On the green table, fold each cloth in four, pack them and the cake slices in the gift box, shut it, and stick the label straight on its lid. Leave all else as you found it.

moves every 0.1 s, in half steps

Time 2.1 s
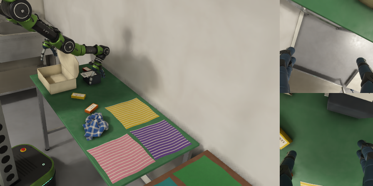C531 R438742687500600500556500583126t500425646i512574647m488574647e391657642 L317742774500600500444500417126t500575645i512426647m488426647e290645722

R497496497 L496496493
R501494501501504499500 L500492500503496497500
R507488507506510495500 L504488507507490496500
R516480518510518491500 L509480519512482495500
R523472525515526487500 L514474528517474492500
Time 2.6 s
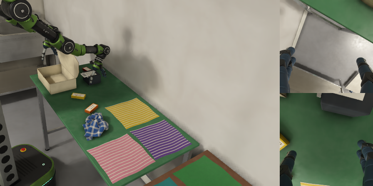C531 R440740689503600503561495579126t500425646i512574647m488574647e391657641 L319741777502600504450504414126t500575645i512426647m488426647e289648720

R527466530516530485500 L520466536522470491500
R527464530518534484500 L521464535523468490500
R526460528521534484500 L521460535525466488500
R526456525521536484500 L520456531523464487500
R524452524520536487500 L517454528520464487500
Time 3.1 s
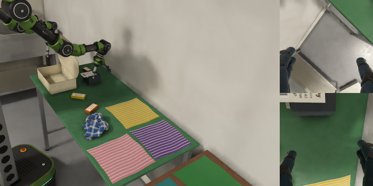C531 R446732696517598514577478560126t500425646i512574647m488574647e390661638 L324733786506597522473523406126t500575645i512426647m488426647e285656715

R523448522520536490500 L516450526519464485500
R519446521520536490500 L516446526518464484500
R516444518520536490500 L513446523518464484500
R512440513522538491500 L511440517516464482500
R505436509524538494500 L507438507514464482500
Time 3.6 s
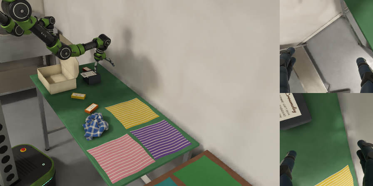C531 R450721701529593522588465533126t500425646i512574647m488574647e387664634 L327721791509593536502536407126t500575645i512426647m488426647e282661711

R501432504524536497500 L507434502511464479500
R500430503524536497500 L506432497511464479500
R497428503524536500500 L503428494509464478500
R494426503524536500500 L502426493508464476500
R490422498524534502500 L501422486507466475500
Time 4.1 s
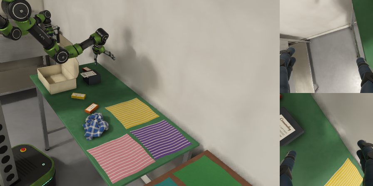C531 R450707702536589528592461505126t500425646i512574647m488574647e384669629 L328708791512589545530540413126t500575645i512426647m488426647e278667705

R483420494525534504500 L500418479505466473500
R475418488527534508500 L497416467503466473500
R470416484527534508500 L495416459503466473500
R463414480528532510500 L492414450501468472500
R456412478528528513500 L490412442500470470500
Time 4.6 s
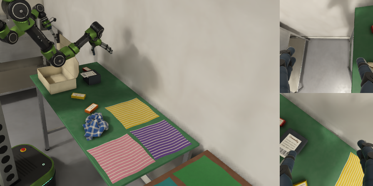C531 R446690700540584535591467474126t500425646i512574647m488574647e380673624 L328691785517585551557534425126t500575645i512426647m488426647e274672698

R449412474528526513500 L487410436499474469500
R443414471526526514500 L486410429496474469500
R439418469525524515500 L484414423494478470500
R435420467523520517500 L484418417493480471500
R432424467522516518500 L483422416491484473500
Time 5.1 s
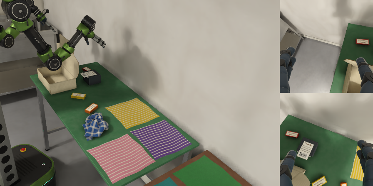C531 R433670694539581544586485451126t500425646i512574647m488574647e375677618 L325670768527581552577515438126t500575645i512426647m488426647e269677690

R429430464522514518500 L483426413491486473500
R435440467519512515500 L484436420493488477500
R443452471514508512500 L486450431494490481500
R463466480510506508500 L489468453496494487500
R479482489
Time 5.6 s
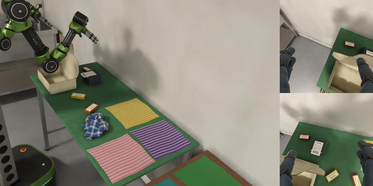C531 R421659688535579551583499444126t500425646i512574647m488574647e371679614 L323659754534579551583501444126t500575645i512426647m488426647e266680684

L498494491
hold
hold
hold
hold
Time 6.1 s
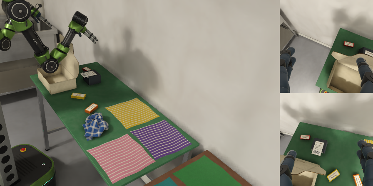C531 R421659688535579551583500444126t500425646i512574647m488574647e371679614 L323659753535579551583500444126t500575645i512426647m488426647e266680683

hold
R496498496 L496498496
L496498496
hold
R499498496
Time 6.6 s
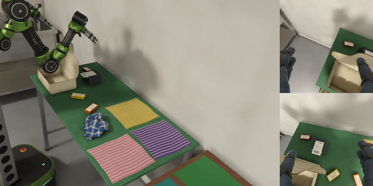C531 R420659688535579551583500444126t500425646i512574647m488574647e371679614 L323658753535579551583500444126t500575645i512426647m488426647e266680683

hold
hold
hold
hold
B499497499
B499492498
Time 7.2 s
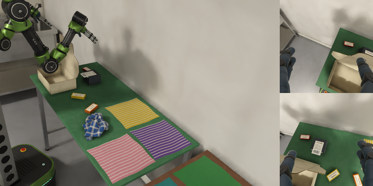C531 R420659688535579551583500444126t500425646i512574647m488574647e371679613 L323658753535579551583500444126t500575645i512426647m488426647e266680683

B498487497
B496482495
B495476494
B495471493
B494466491
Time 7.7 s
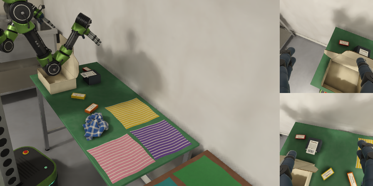C531 R430659677536579550582500442126t500425646i512574647m488574647e379679604 L333658744536579550582500442126t500575645i512426647m488426647e276680675

B492461489
B491457489
B491453488
L500496494 B490449487
B489445486
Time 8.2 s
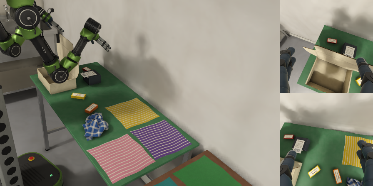C531 R448659656538579549579499439126t500425646i512574647m488574647e396679582 L354659727538579549579500439126t500575645i512426647m488426647e296680658

B488442485
B488440484
B488437483
B487435483
B486433483
